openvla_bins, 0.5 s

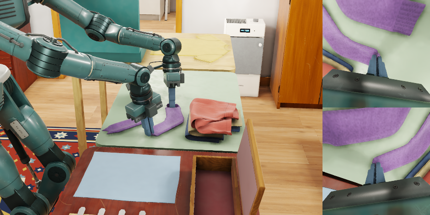R -39 76 1373, 15 83 54, 73 -47 50, 3. L 39 -13 1558, 2 97 23, -10 -23 97, 4. Base. Camera 1414, 0 -90 -43

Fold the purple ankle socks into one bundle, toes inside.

122 101 116 142 140 117 13 123 102 117 108 133 129 14 128 128 128
